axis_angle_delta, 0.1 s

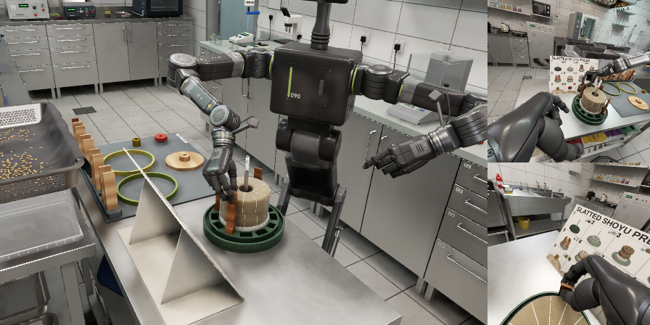R 575 -26 160, 6 42 -91, 100 -4 5, 4, tips 15 36 124, 24 55 126, 7 56 126, -10 43 56, -22 42 51. L 431 317 292, -35 -62 -70, -87 49 0, 43, tips 15 -7 124, 15 -86 125, 6 -44 74, -10 -40 66, -22 -39 59. Base. Camera 1427 405 741, -81 -38 -45, -45 89 5

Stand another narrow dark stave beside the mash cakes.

right position: 0.0 0.1 0.2; rotation: -0.81 0.58 0.04 0.2; gripper: 0.6; thumb: 0.0 0.0 0.0; index: 0.0 0.1 0.0; middle: 0.0 0.1 0.0; ring: 0.0 0.0 0.0; little: 0.0 0.0 0.0
left position: 0.0 0.0 0.0; rotation: 0.89 0.46 -0.03 0.1; gripper: 4.3; thumb: 0.0 0.0 0.0; index: 0.0 0.0 0.0; middle: 0.0 0.0 0.0; ring: 0.0 0.0 0.0; little: 0.0 0.0 0.0
base: 0.0 0.0 0.0
